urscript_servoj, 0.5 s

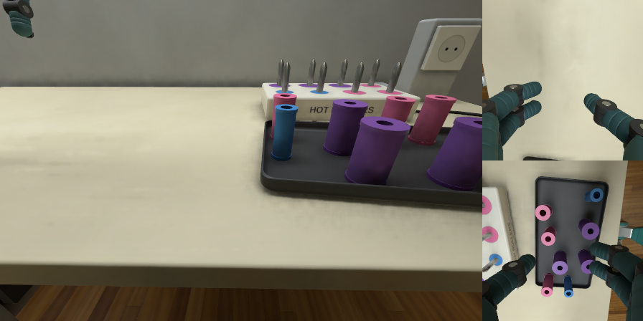R joints 110 79 -53 118 110 -106 -111, 423 -219 999, -1 -1 -100, -100 0 1, 58, tips 0 -38 145, 12 37 146, -12 37 147. L joints 92 82 -43 114 -79 104 57, 455 268 950, 0 -2 -100, 100 0 0, 46, tips 0 32 146, 12 -31 147, -12 -31 147. Torso joints 381. Base. Head 0 30. Camera 186 0 929, 87 0 -50, 0 -100 0
servoj([1.9207, 1.3763, -0.9300, 2.0604, 1.9246, -1.8424, -1.9354]) # right
rq_move(137) # right
set_thumb([0.000, -0.038, 0.145]) # right
set_index([0.012, 0.037, 0.146]) # right
set_middle([-0.012, 0.037, 0.147]) # right
servoj([1.6047, 1.4237, -0.7450, 1.9975, -1.3742, 1.8116, 0.9964]) # left
rq_move(162) # left
set_thumb([0.000, 0.032, 0.146]) # left
set_index([0.012, -0.031, 0.147]) # left
set_middle([-0.012, -0.031, 0.147]) # left
set_torso([0.381])
set_base([0.000, 0.000, 0.0000])
set_head([-0.0002, 0.5223])

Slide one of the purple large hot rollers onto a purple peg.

servoj([1.9191, 1.3753, -0.9312, 2.0570, 1.9220, -1.8419, -1.9390]) # right
rq_move(136) # right
set_thumb([0.000, -0.039, 0.146]) # right
servoj([1.6054, 1.4203, -0.7467, 1.9938, -1.3767, 1.8123, 0.9953]) # left
set_base([0.009, -0.003, 0.0004])
set_head([0.0015, 0.5210])
